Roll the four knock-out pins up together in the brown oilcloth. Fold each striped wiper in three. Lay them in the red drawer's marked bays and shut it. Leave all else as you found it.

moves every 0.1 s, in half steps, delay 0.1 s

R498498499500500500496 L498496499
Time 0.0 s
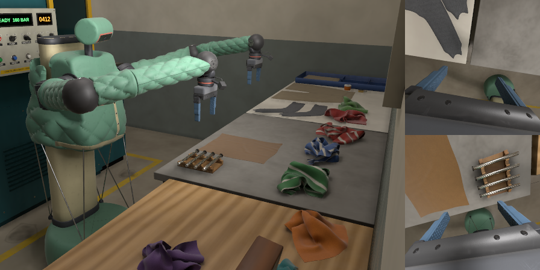C519 R505608623500600500450500414110e403569550 L573602783500600500450500413110e484573870

R495500497500504500500
R492504494500512500489
R488510489500522500500
R486514483500530500494
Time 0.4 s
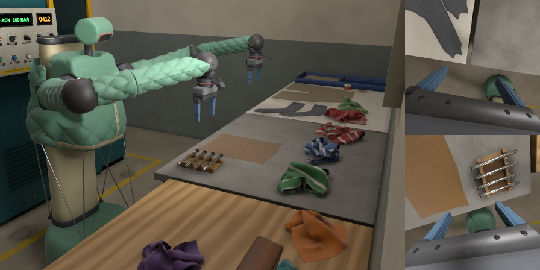C519 R504609622500600500445500417099e402569550 L573602783500600500450500413110e484573870

R486516481500534500500
R486516481500534500493
R486516483499534498500
R486516481499534498493
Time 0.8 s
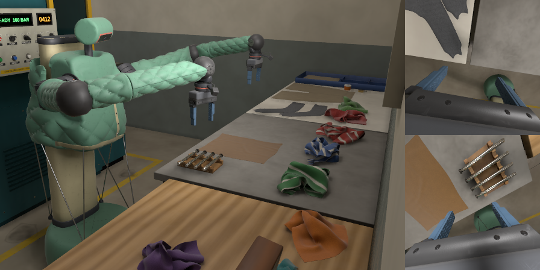C519 R501613618500600500425500434086e398571547 L573602783500600500450500413110e484573870

R484516482500536500500
R484516482500534500493e490502495
R484516482500536500500
R484514482500536500493
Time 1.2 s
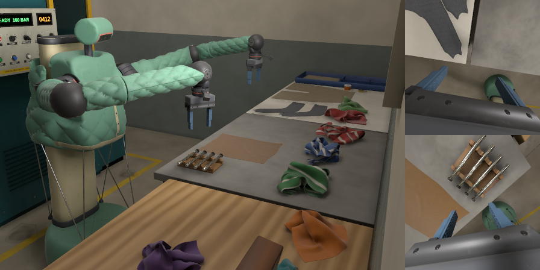C519 R499617615500600499411500455072e394571545 L573602783500600500450500413110e484573870

R484516482502536499500
R486518483502534499493
R486518481500534500500
R484516482500534500493
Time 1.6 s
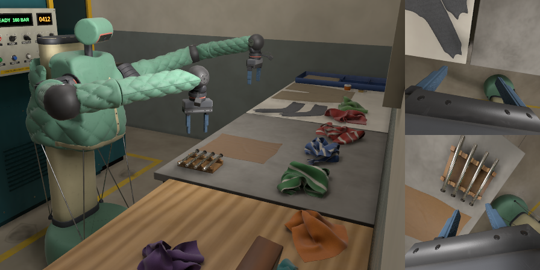C519 R496621611500600500402500480058e390573542 L573602783500600500450500413110e484573870

R484514482500534500500 L496496501
R486516481500536500493
R486516481499536498500
R486518481499534498494
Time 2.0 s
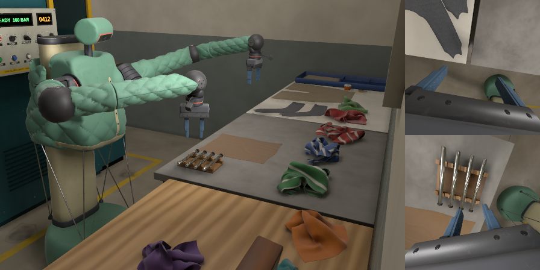C519 R494624608500600500400500502044e387575541 L573602784500600500450500413110e484573870

R484518482500534500500e493504496
R485518484500534500493
R485514484500534500500
R484516482500534500497
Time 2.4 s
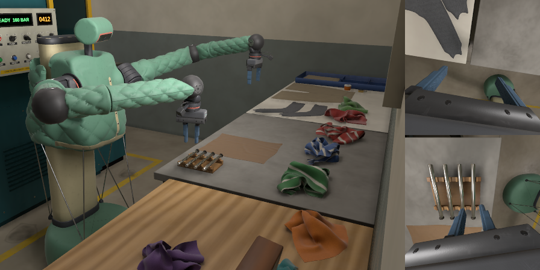C519 R491629604500600500404500529031e382576539 L573602783500600500450500413110e484573870

R486514483500530500500
R490510488500522500500
R494504494500512500500
R497500497500506500500
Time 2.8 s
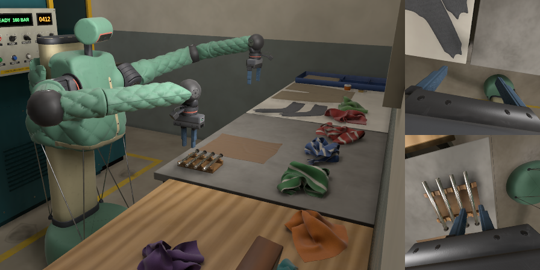C519 R489631602500600500410500544028e380577538 L573602783500600500450500413110e484573870

hold
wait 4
R496494499
hold
R496496499
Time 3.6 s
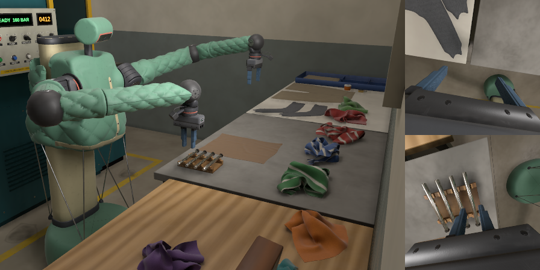C519 R489631601500600500411500545028e379577538 L573602783500600500450500413110e484573870

hold
hold
R498518499
R498540499500500500497
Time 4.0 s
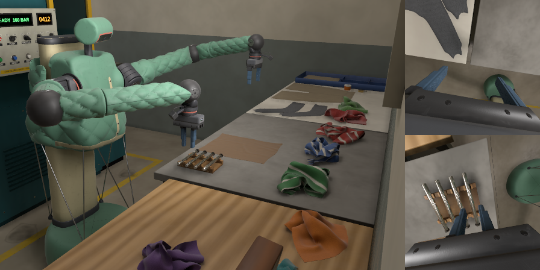C519 R489631601500600500411500545028e379577538 L573602783500600500450500413110e484573870

R498554499
R498548499e508522500
R498528499e509514501
R496508499e507504502
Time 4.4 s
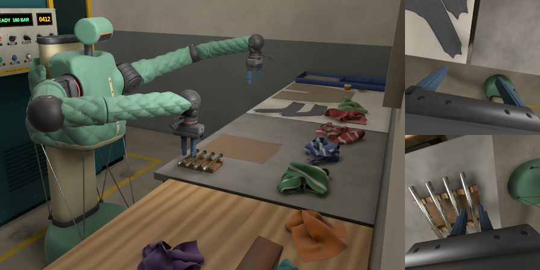C519 R489642601500600500411500545025e380581537 L573602783500600500450500413110e484573870

hold
hold
hold
hold
R499498498500500500494
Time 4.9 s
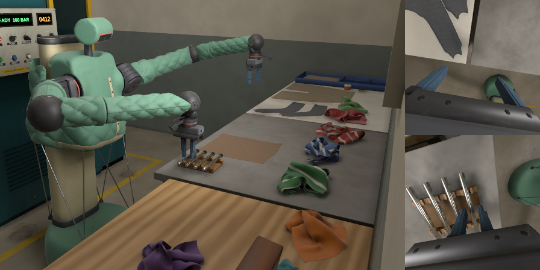C519 R489642601500600500411500545025e380581537 L573602783500600500450500413110e484573870

hold
R498498501
R496498501499500498494
hold
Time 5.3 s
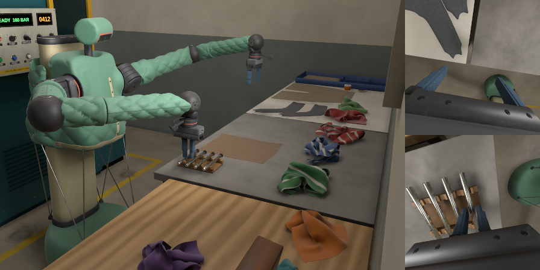C519 R489642601500600500411500545015e380581537 L573602783500600500450500413110e484573870

R498496499500500500495
hold
R498496499500500500496
hold
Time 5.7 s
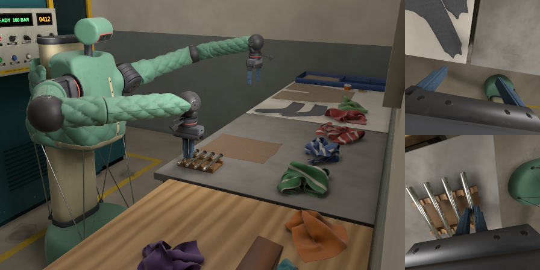C519 R489642601500600500411500545011e380581537 L573602783500600500450500413110e484573870

hold
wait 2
R498478501
R501458504
R511448524
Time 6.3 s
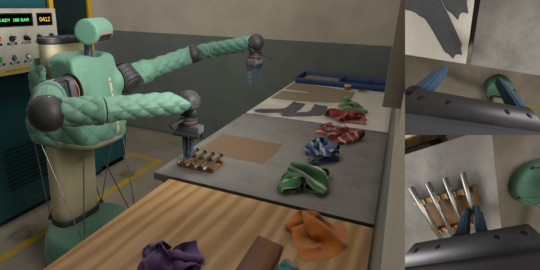C519 R489638601500600500411500545011e380580537 L573602783500600500450500413110e484573870

R524454545
R538470564
R545488572e580492536
R546498576e584494541
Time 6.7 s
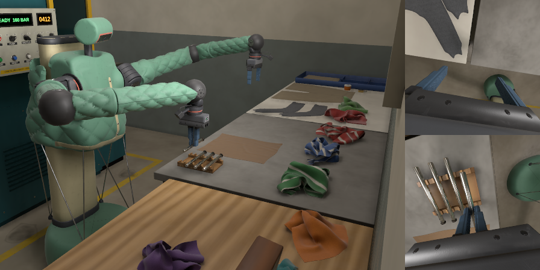C519 R496633613500600499411500545011e391576543 L573602784500600500450500413110e484573870

R544498576502502499500e582496544
R542498575
R545496578
R544498576499500498500
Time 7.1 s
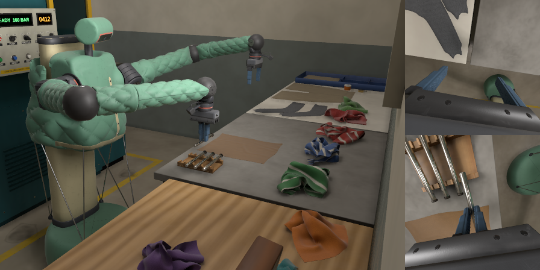C519 R505633627499600500411499546011e403575549 L573602783500600500450500414110e484573870

R544498576
R544498576499502498500
R544498576e575500561
R547500578e574498565
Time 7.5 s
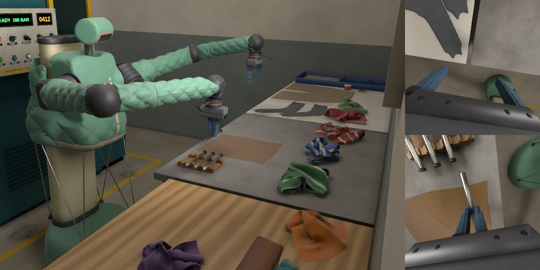C519 R515633643500600500412500547011e417575559 L573602783500600500450500413110e484573870

R543504572
R533526561
R523548541
R510552518
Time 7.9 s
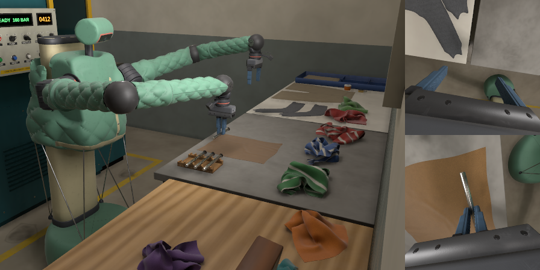C519 R524639658500600499412500547011e432577571 L573602784500600500450500413110e484573870

R502538506
R498518499
hold
R498496499500502500500
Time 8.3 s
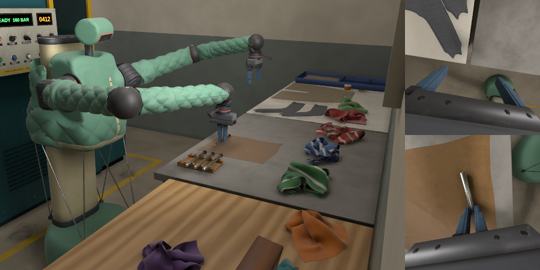C519 R525645658500600500412500547011e433580572 L573602783500600500450500413110e484573870

hold
hold
R498498499
R498500499
R498502501
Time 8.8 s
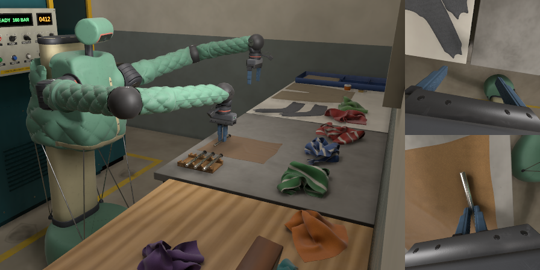C519 R525645658500600500412500547011e433580572 L573602784500600500450500413110e484573870

R496502501
R496504501
R498504499
R498504499
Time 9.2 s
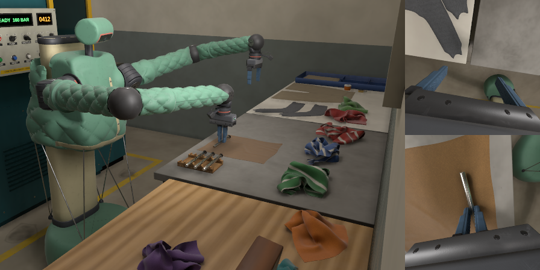C519 R525646659500600500412500547011e433581572 L573602783500600500450500413110e484573870

R498496499
hold
hold
hold
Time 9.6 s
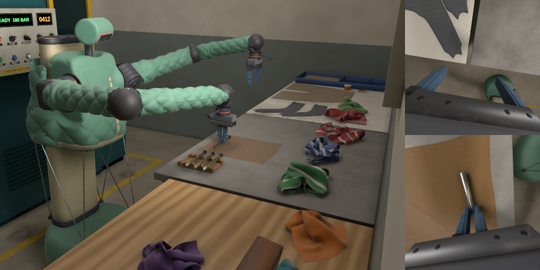C519 R525647659500600500412500547011e433581572 L573602783500600500450500413110e484573870

hold
hold
R498496499500500500510
R498496499500500500506
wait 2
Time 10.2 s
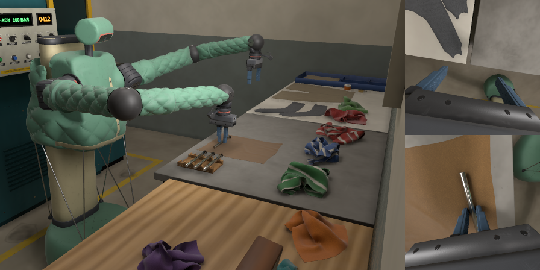C519 R525646658500600500412500547021e433581571 L573602783500600500450500413110e484573870

hold
hold
hold
hold
R498478501
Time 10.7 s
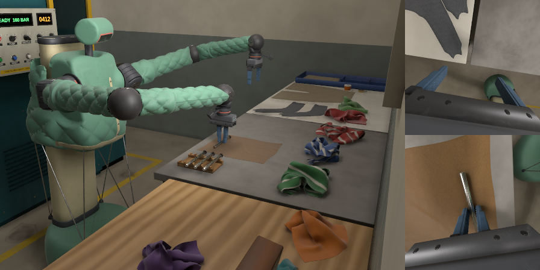C519 R525646658500600500412500547017e433581572 L573602783500600500450500413110e484573870

R497456497500500500503
R491438484
R481434466
R472454444500498500500
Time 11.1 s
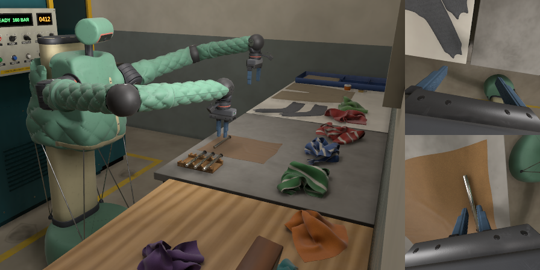C519 R524638656500600500412500548020e432577571 L573602784500600500450500413110e484573870

R464478425
R460496416
R459496414500498500503
R460496416e447504458
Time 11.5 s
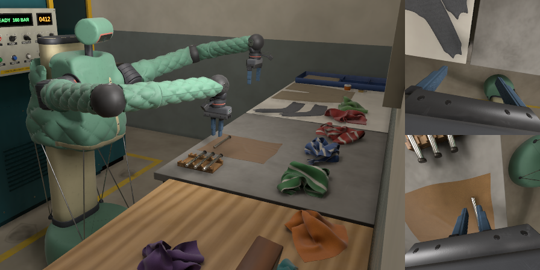C519 R516634639500600500411500546020e418576559 L573602783500600500450500413110e484573870

R459494414e443504457
R460494416e444504461
R460496416
R460496416500498500500
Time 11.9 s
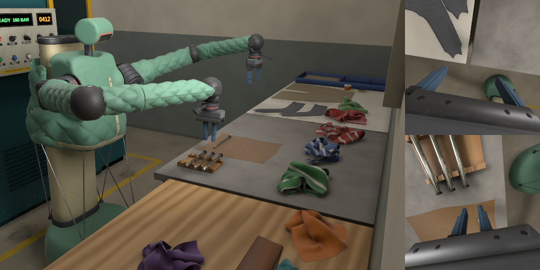C519 R509633624500600500411500546023e407576552 L573602784500600500450500413110e484573870

R460496416
R460494416500498500503
R460498416
R466518429e456514478
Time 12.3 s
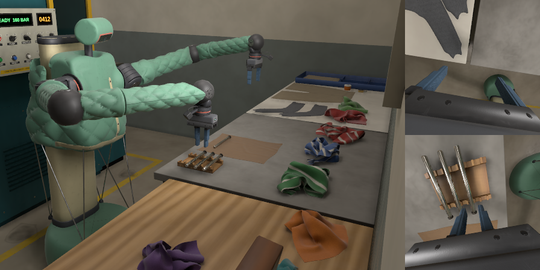C519 R500633605500600500411500545026e390578542 L573602783500600500450500413110e484573870

R473540446
R484544469
R493538490
R498522499
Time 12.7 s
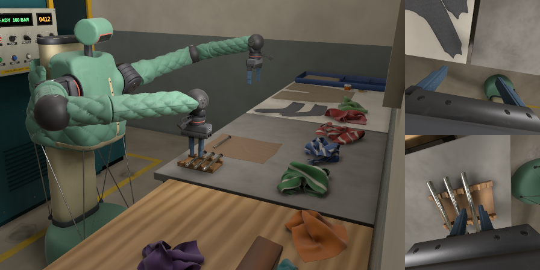C519 R497640597500600500410500544026e384581539 L573602784500600500450500413110e484573870

hold
hold
hold
R498496499500500500494
hold
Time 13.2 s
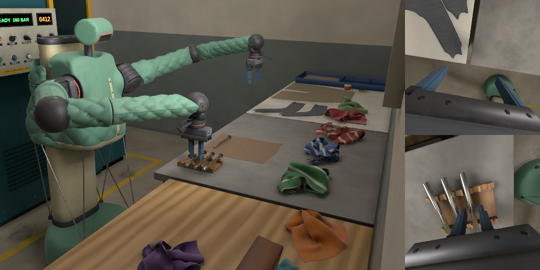C519 R496642597500600500411500545026e384582539 L573602783500600500450500413110e484573870

R498498501
R498498501500500500494
hold
R498496499500500500495
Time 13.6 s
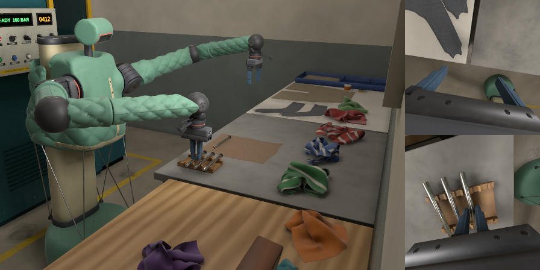C519 R497642597500600500410500545014e384582539 L573602783500600500450500413110e484573870

hold
R498498499500500500496
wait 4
R498476501500504500500
R498456501500510500500
